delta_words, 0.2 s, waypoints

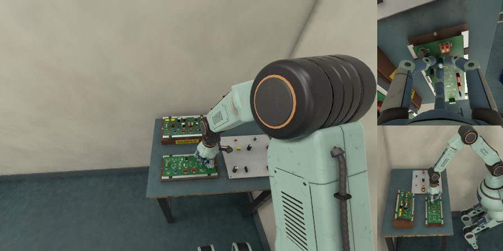R 84 646 373, -1 100 0, -64 0 -77, 20, tips 0 -18 146, 16 9 146, -15 9 146. Base. Camera 685, 0 73 69, 100 0 0

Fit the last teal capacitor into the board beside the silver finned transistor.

R right 2 up 10 away 1 open 1t500500500i500500500m499501500 B500500500
